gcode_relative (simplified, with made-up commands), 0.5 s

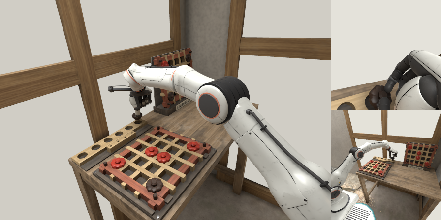R 835 -332 71, 5 -5 -100, 62 -78 7, 3, tips 24 49 154, 26 84 156, 9 62 96, -14 58 86, -30 57 78. Base. Camera 213 332 524, 50 -75 -44, -84 -53 -6

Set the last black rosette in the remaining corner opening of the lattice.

G91 G1 X-86.0 Y26.7 Z17.0 A1.1 B-1.3 C0.5 S0.0
M100 (thumb) 0.1 1.0 -0.2
M100 (index) -0.3 -2.1 -0.4
M100 (middle) 0.0 -0.1 -1.1
M100 (ring) 0.3 0.6 -1.5
